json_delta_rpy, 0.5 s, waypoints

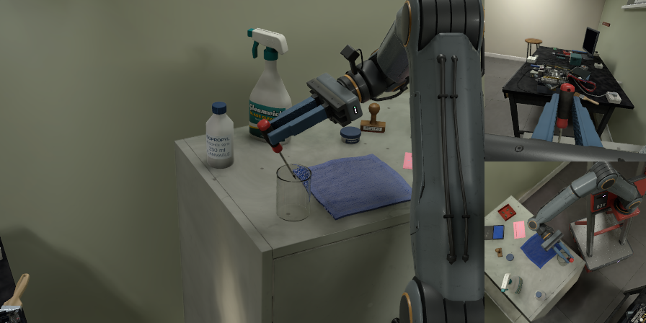R 307 -514 194, 86 39 -34, 42 -91 1, 24. Camera 303 864 908, 4 -87 -49, -100 -4 -1

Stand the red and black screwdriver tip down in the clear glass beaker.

{"arm": {"position": {"x": -19.2, "y": -8.2, "z": -61.5}, "rotation": {"roll": 0.0, "pitch": 0.1, "yaw": 0.2}, "grip": 0.00}}
